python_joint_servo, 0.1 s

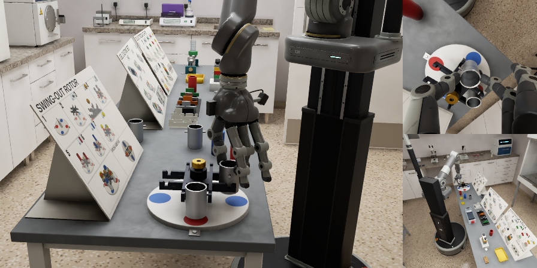R joints 12 50 26 97 -44 47 -55, 626 81 116, 0 0 -100, 27 96 0, 40, tips 0 -32 175, 30 95 176, 0 31 177, -30 95 176. Torso joints 914. Base. Camera 1376 660 519, -70 -63 -34, -67 74 2
arm.servo_j([0.206, 0.874, 0.462, 1.700, -0.768, 0.813, -0.966])
arm.gripper.move(0.040)
arm.move_thumb(0.000, -0.032, 0.175)
arm.move_index(0.030, 0.095, 0.176)
arm.move_middle(0.000, 0.031, 0.177)
arm.move_ring(-0.030, 0.095, 0.176)
torso.move(0.914)
base.move(0.000, 0.000, 0.000)

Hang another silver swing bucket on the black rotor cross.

arm.servo_j([0.198, 0.899, 0.448, 1.697, -0.774, 0.784, -0.949])
arm.gripper.move(0.025)
arm.move_thumb(0.000, -0.001, 0.163)
arm.move_middle(0.000, -0.016, 0.155)
arm.move_ring(-0.030, 0.094, 0.176)
